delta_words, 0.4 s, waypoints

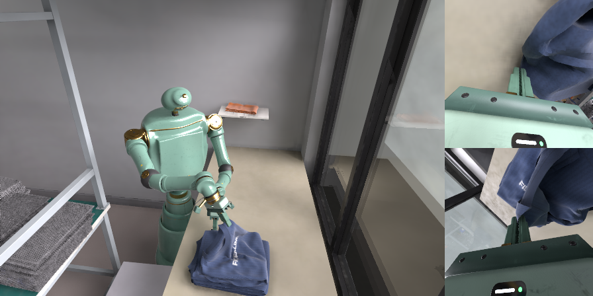R 27 813 846, 46 85 -23, -63 50 59, 3. L -34 1056 1051, -5 92 -39, -11 -39 -91, 2. Base. Camera 1877, 0 47 88, 100 -1 0

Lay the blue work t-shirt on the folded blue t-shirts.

R right 0 tipaway 0 close 3 L left 1 up 51 away 10 tipnear 16 cw 3 tipleft 2 close 2 B500500500
